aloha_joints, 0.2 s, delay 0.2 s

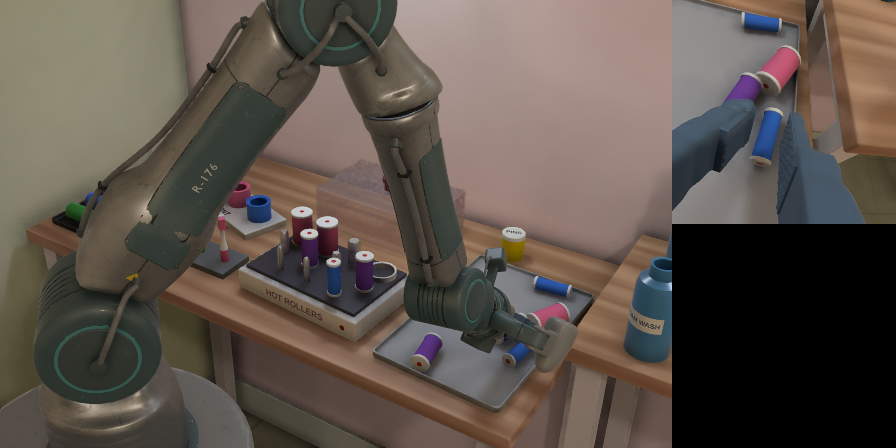R joints 40 32 133 137 39 13, 516 -265 67, 76 -8 -64, -11 -99 -1, 24. Torso joints 112. Base. Camera -367 -624 780, 68 53 -51, 60 -80 -2
[0.690, 0.562, 2.326, 2.398, 0.673, 0.233, 0.27, 0.112, 0.000, 0.000, 0.000]

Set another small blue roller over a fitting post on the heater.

[0.681, 0.564, 2.332, 2.455, 0.672, 0.202, 0.27, 0.112, 0.000, 0.000, 0.000]
